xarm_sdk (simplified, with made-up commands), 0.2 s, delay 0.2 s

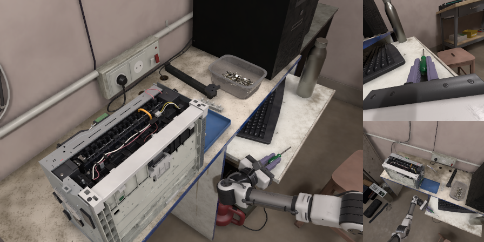R 688 -221 690, -26 -96 -4, -96 26 -1, 15. Camera 543 493 1521, 44 -57 -70, -80 -60 -1
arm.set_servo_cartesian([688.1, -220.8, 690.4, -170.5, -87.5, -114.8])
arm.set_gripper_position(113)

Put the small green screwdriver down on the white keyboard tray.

arm.set_servo_cartesian([687.2, -220.9, 680.9, -209.1, -88.3, -76.0])
arm.set_gripper_position(0)
